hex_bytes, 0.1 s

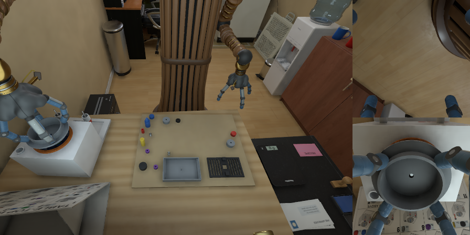R -446 482 347, 0 100 0, 69 0 -73, 99, tips 0 -59 178, 59 0 178, 0 59 178, -59 0 179. L 422 740 841, 11 99 0, -97 10 -22, 195, tips 0 110 179, 110 0 179, 0 -110 179, -110 0 179. Base. Camera 1492, 3 76 65, 100 -4 0

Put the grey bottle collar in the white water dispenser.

8057FB823800800800927800800800800800800800800800800800800800800800800800800000800800800800800800800800800800800800800800800
